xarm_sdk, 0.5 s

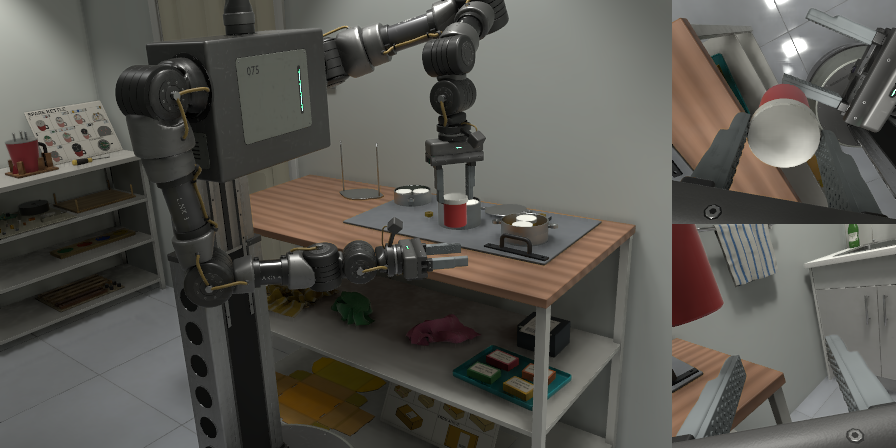R 475 136 933, 80 61 0, 61 -80 0, 64. L 446 180 1047, 0 0 -100, -71 -71 -1, 53. Base. Camera 1043 -1014 1438, -58 75 -32, 80 59 -7
right.set_servo_cartesian([475.1, 135.8, 932.9, -42.8, -89.7, -99.9])
right.set_gripper_position(492)
left.set_servo_cartesian([445.6, 180.3, 1047.0, -179.6, 0.0, -44.9])
left.set_gripper_position(406)
base.move(0.0, 0.0, 0.0)

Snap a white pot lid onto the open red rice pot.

right.set_servo_cartesian([475.4, 136.9, 932.4, -29.3, -89.8, -113.5])
left.set_servo_cartesian([388.9, 314.1, 1023.5, -180.0, 0.4, -25.3])
left.set_gripper_position(316)
base.move(0.2, 0.0, 0.0)
